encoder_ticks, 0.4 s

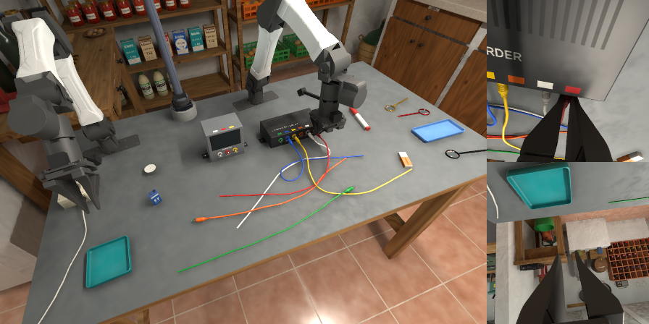R joints -2 -9 117 22 90 -2, 450 -312 154, 76 -2 -64, 0 100 -3, 19. L joints -11 18 102 53 87 -17, 385 368 37, 13 -2 -99, 11 99 -1, 10. Camera 872 -115 599, -63 26 -73, 44 90 -6
2030,1949,3382,2294,3069,2020,19,1924,2253,3208,2651,3043,1852,10

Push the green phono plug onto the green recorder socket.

2030,1949,3382,2294,3069,2020,19,1924,2254,3210,2650,3045,1853,21
